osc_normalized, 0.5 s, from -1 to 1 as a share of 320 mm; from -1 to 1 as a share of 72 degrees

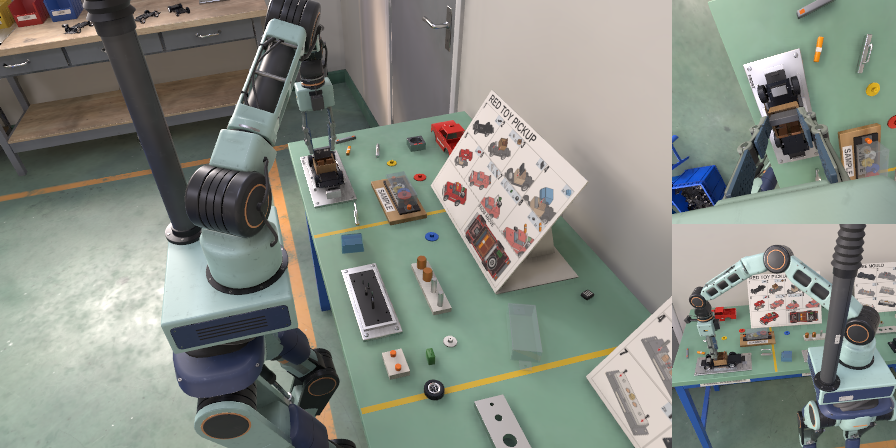R 256 570 102, 1 -1 -100, 100 1 1, 48. Base. Camera 111 -692 835, 10 77 -63, 98 -20 -9

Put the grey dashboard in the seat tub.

[0.001, 0.001, -0.038, 0.000, 0.000, 0.000, 0.44, 0.000, 0.000, 0.000]
